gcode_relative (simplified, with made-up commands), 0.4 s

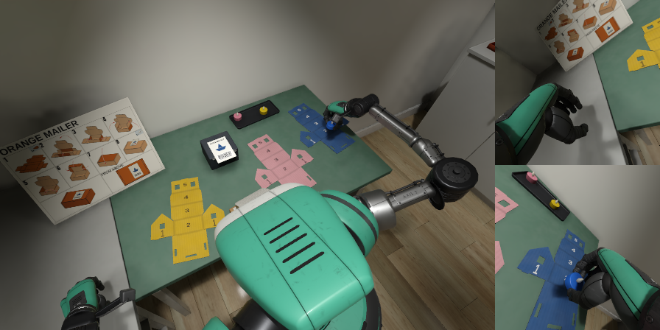R 357 -637 84, 1 -12 -99, 93 -36 5, 29, tips 15 26 124, 21 70 125, 3 69 125, -12 64 122, -27 66 109. L 477 327 106, 13 -2 -99, -98 14 -13, 30, tips 15 -25 124, 21 -69 125, 4 -69 125, -12 -70 122, -28 -72 109. Base. Camera 91 170 861, 40 -44 -80, -75 -66 -2

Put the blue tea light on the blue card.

T1 G91 G1 X-32.6 Y-9.0 Z-19.7 A0.0 B0.0 C0.0 S14.1
T2 G91 G1 X0.0 Y0.0 Z0.0 A0.0 B0.0 C0.0 S29.6
